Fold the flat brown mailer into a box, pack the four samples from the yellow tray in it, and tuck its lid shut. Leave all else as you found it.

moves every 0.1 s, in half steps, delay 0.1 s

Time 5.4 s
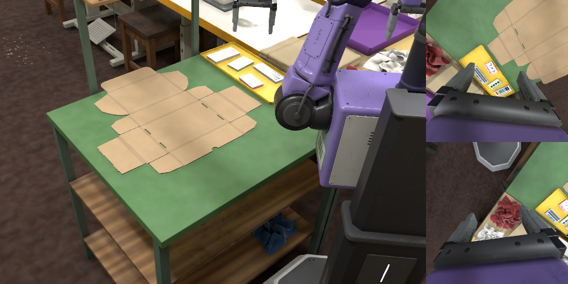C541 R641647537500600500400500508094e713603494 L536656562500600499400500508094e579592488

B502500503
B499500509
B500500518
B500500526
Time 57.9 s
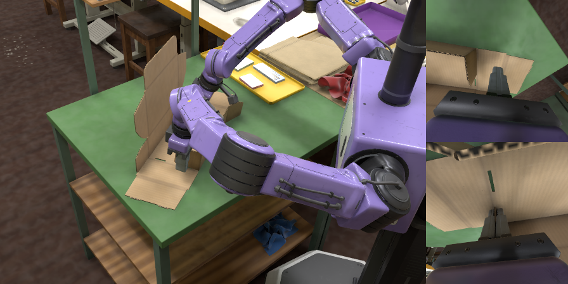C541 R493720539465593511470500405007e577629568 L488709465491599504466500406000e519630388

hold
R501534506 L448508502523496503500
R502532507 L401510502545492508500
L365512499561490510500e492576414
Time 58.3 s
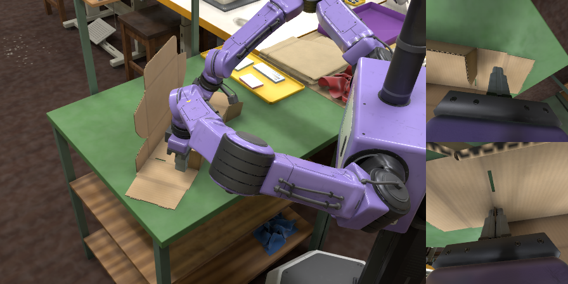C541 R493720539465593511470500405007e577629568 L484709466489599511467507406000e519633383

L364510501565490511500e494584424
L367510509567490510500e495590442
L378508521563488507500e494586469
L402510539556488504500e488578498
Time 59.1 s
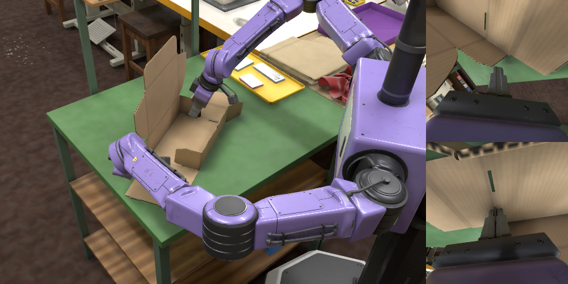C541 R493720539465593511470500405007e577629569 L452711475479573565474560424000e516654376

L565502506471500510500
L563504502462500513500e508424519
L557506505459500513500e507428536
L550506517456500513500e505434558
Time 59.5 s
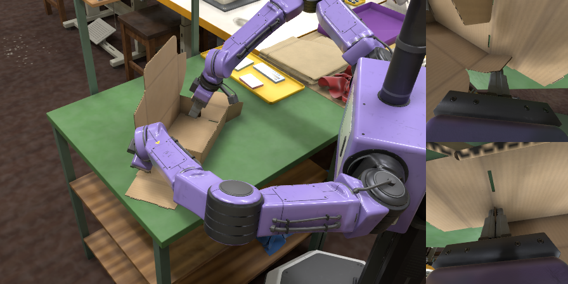C541 R493720540465593511470500405007e577629569 L462711476474580554471547417000e517645377

L547504525456500513500e506436576
L541504535456500513500e506444595
L537502547456500513500e511454608
L526504567463500511500e510474618
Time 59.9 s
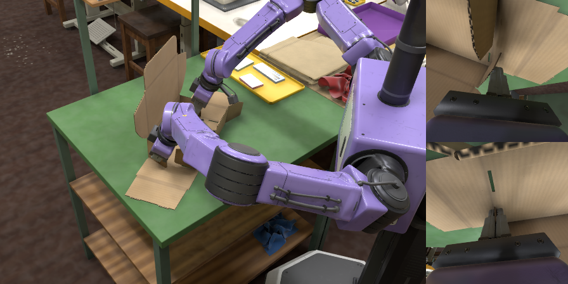C541 R493720540465593511470500405007e577629569 L472711479466589532468521408000e518633389

L515502584473500509500e511494621
L492504593485500503500e508518609
L474504590e506534592
L471504562e503530557
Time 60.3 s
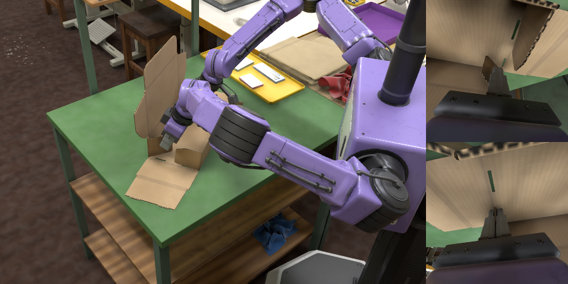C541 R493720540465593511470500405007e577629569 L475711492460591514468501405000e519631410

L482504532500500500500e501518524
hold
L496504499
L510504465
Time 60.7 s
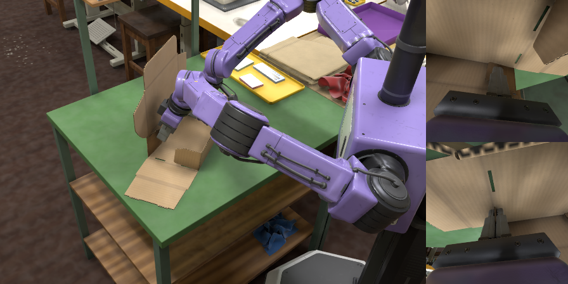C541 R493720540465593511469500405007e577629568 L472711499461591513468500405000e520635417

L524502422503500500500
L518494391508500493500e495462381
L503484384513500487500e496480364
L487478385517500483500e501500352
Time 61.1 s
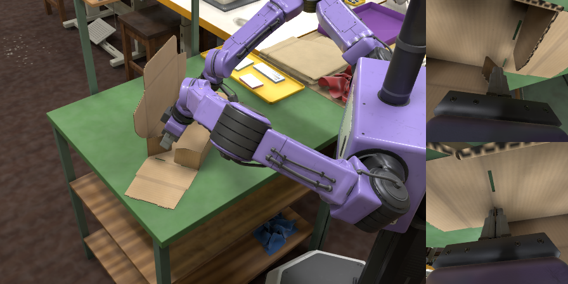C541 R493720540465593511469499405007e577629569 L476711488461591515468502405000e520629406

L484472385519502479500e510512349
L482472385525502479500e520528347
L478476393529502480500e528540356
L481486428521500486500e522536402
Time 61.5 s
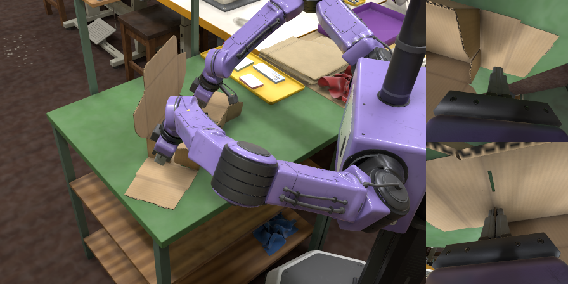C541 R493720540465593511469500405007e577629569 L474705466471592527468517407000e521630378

L488496467e511518458
hold
hold
hold
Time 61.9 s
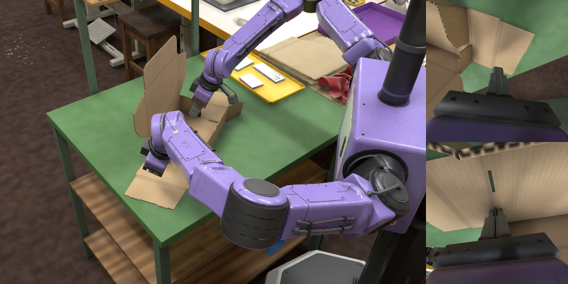C541 R493720540465593511469500405007e577629569 L472703457476590536469528409000e524635366

hold
hold
L482506468512502494500
R501530506498500493500 L468510431523502490500
R502524507489498494500 L460520409530500488500
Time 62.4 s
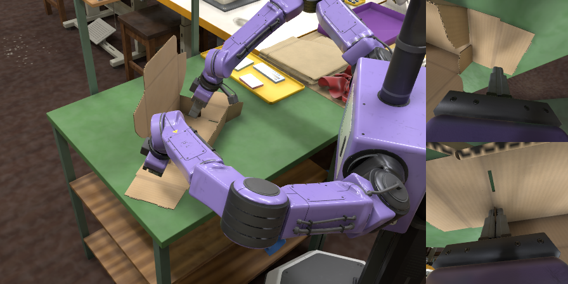C541 R493720540465593511469499405007e577629568 L471703454478589539469531410000e526638360

R502518507481498495500e517532529 L464532420529500490500
R501510508473498496500 L480556461518500494500
R501504508470500496500 L496570499508500496500e495540493
R501502506477500497500 L507558529e483522515
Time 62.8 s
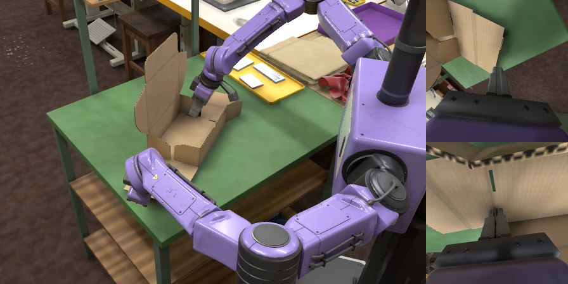C541 R493720540465594502471492405007e580632572 L466708441482583552471546416000e530646351

L510530539
R500506503502502497500 L509488530
R499508502511502496500 L506460518
R499508502516502493500 L499446514
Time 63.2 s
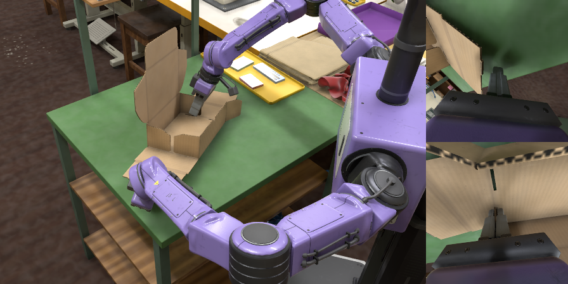C541 R493719540467594494471484406007e582634575 L467715447483583553471547417000e527648354

R499506502516502493500 L497448523
R499506502516502493500 L494452533
R500506503516500493500 L495452542
R500506503512500494500 L496446556495500503500
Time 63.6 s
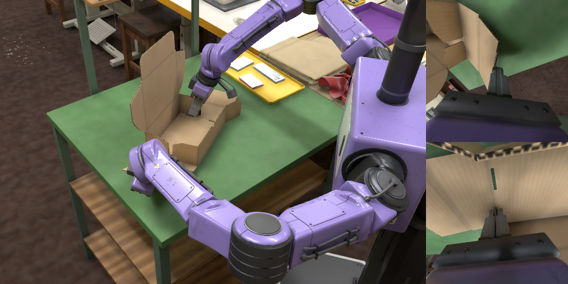C541 R493719540470595504470494405007e578631571 L467705451483583553471547417000e527643356

L502440571489500504500e478458562
L509440584482500506500e478450579
L516448592479500507500
L522458594477500510500
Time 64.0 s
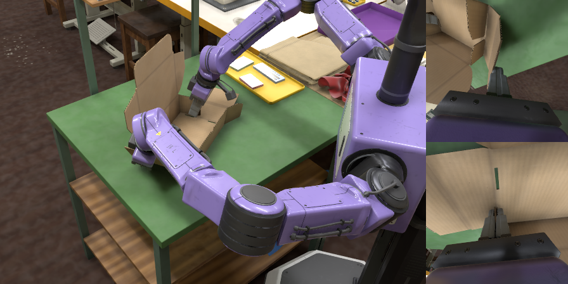C541 R493719540471595509470500405007e576629569 L467695462481586548470541414000e523636366

L527470594476500511500
R500514500502500501500 L533484593475498516500e502450609
R500522500502500504500 L534496592475498516500e507460613
R502528501502500504500 L533512583475498516500e508474612
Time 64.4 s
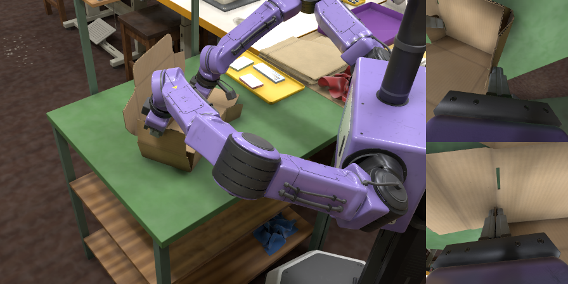C541 R493719540471595509470500405007e576629569 L472688479475591534468526409000e522625386

R502532501500500503500 L528528574476500511500
R502532501 L521546563475500508500
L517560555479500507500
L512572543486500504500
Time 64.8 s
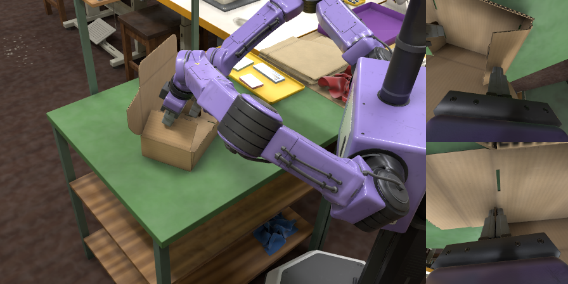C541 R493720540467594510470499405007e577629569 L478692493467593519467508406000e523622406

L506580528493502502500
L498580512503500505500e490526515
L493572499513500513500e489514494
R502526501500500497500 L493556497522498517500e495498481
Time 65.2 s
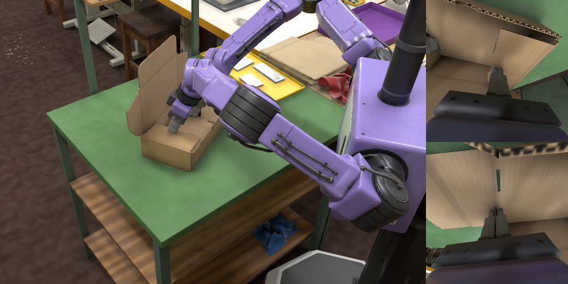C541 R493720540467594510470500405007e577629569 L480704498464592513467501406000e524626416

R500522503499500494500 L492540494528498522500e505482481
R500516503498500493500 L493534489524498524500e510478490
R500512503498500490500 L493536484517500524500
R500506503 L492536478505500517500
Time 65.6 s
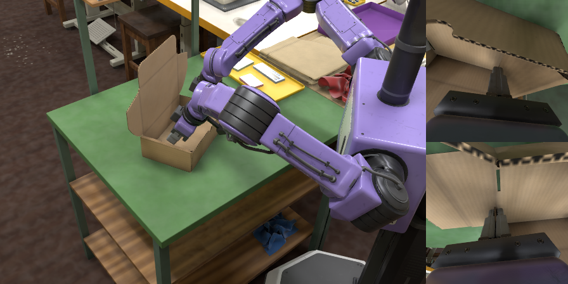C541 R493720540467594510470500405007e577629569 L479713497449582527468510406000e525623414

R500502503498502490500 L490530474494500511500
R500502503 L488526464481500508500
R499502504 L485526458473500509500
R498504509 L482520455470500512500
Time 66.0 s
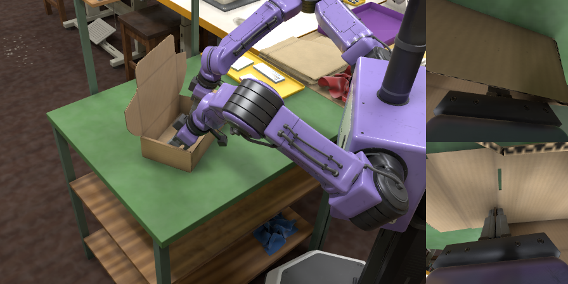C541 R494720540471595509471500404007e576629568 L478716494443579523467504406000e526622416

R497504513 L483514458473500512500
R497504516 L487508469484502507500
L489506478493500505500
hold
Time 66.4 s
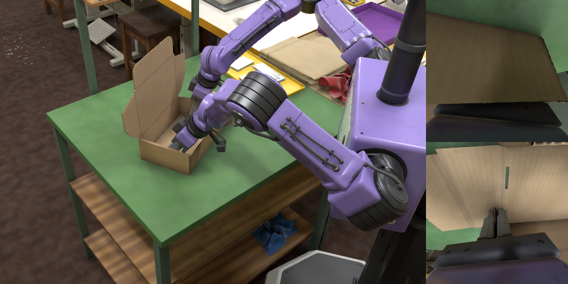C541 R494720540471595507473499404010e577629569 L476718489439579509467486407000e528622421

L493506487
hold
L494506488
R500504513 L503506493
R501504511503506500500 L512506497499496502500
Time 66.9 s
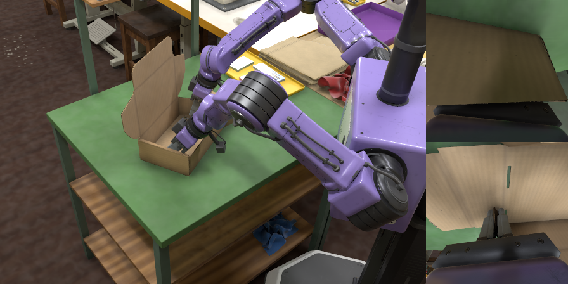C541 R494720540471596507473499404011e577630569 L476718488439579509467485407000e528621421

L525506504502494501500
R504506511 L534504512500492500500e510498516
R502506510502504501500 L536504513500494500500
R501508508503504502500 L530504511500494500500
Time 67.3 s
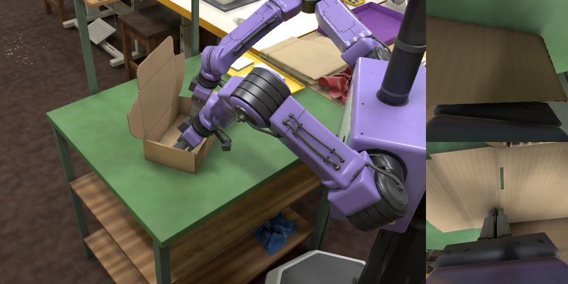C541 R494719540471595508473500404008e577629569 L481717490438578508470486406000e529621423

R499516507502504504500 L519504505
R498524506501504506500
R498532506502504504500 L502506497501500498500
R498536509e490516502 L495506493
